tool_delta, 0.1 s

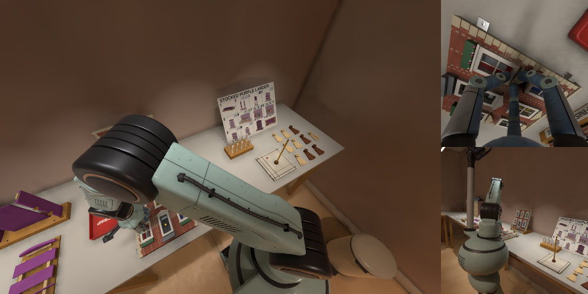R -341 703 151, -1 100 0, -47 -1 88, 15, tips 0 -16 146, 13 7 146, -14 7 146. Base. Camera 745, 0 78 63, 100 0 0

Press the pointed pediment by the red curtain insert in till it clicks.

R500493489501500500501t500500500i500501501m501502501 B500500500
